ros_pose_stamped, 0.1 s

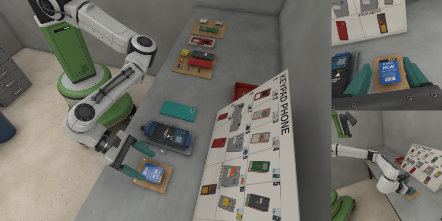R 952 -40 72, 68 47 -56, 57 -82 0, 68. Base. Camera 1178 -112 618, -52 35 -78, 59 81 -2
pose: {position: {x: 0.9522, y: -0.0397, z: 0.0725}, orientation: {x: -0.843, y: -0.262, z: -0.449, w: 0.141}}
gripper: {position: 0.0678}
base: {forward: 0.0000, left: 0.0000, turn_left: 0.000}

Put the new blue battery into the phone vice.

pose: {position: {x: 0.9548, y: -0.0378, z: 0.0685}, orientation: {x: -0.843, y: -0.261, z: -0.449, w: 0.141}}
gripper: {position: 0.0648}
base: {forward: 0.0000, left: 0.0003, turn_left: 0.000}
